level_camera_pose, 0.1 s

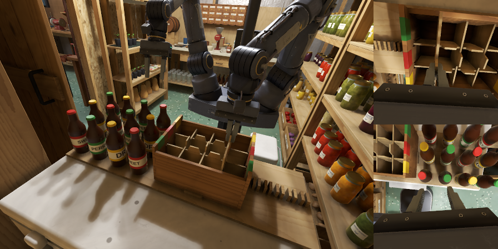R -114 212 684, -6 95 -29, -98 0 19, 49. L 153 316 440, 0 100 -1, -93 1 37, 4. Base. Camera 500, 3 53 85, 100 -5 0
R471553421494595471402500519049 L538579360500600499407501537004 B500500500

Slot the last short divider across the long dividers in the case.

L538586360500600499407500537000
